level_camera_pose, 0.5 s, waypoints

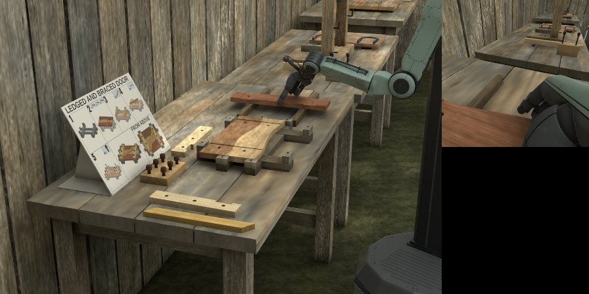R 246 813 2680, -52 84 16, 28 0 96, 75, tips 19 -8 148, 20 120 150, 8 52 89, -13 49 79. Base. Camera 870, 0 36 93, 100 1 0
R561703920448584516528500596075t500500500i500500500m500500500r500500500 B500500500

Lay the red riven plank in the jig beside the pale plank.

R562705920448584516528500596047t500513500i500489499
